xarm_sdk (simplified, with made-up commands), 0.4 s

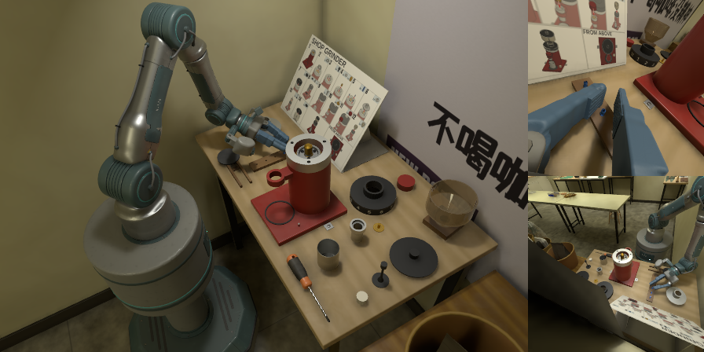R 504 143 56, 70 -57 -44, -61 -79 5, 18. Base. Camera 206 -814 980, 15 67 -73, 94 -32 -10
arm.set_servo_cartesian([504.3, 143.2, 55.7, 173.9, -63.7, -32.4])
arm.set_gripper_position(166)
base.move(0.0, 0.0, 0.0)

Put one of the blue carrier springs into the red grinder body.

arm.set_servo_cartesian([510.7, 146.5, 36.7, 173.9, -63.7, -32.4])
arm.set_gripper_position(115)
base.move(0.0, 0.2, 0.0)
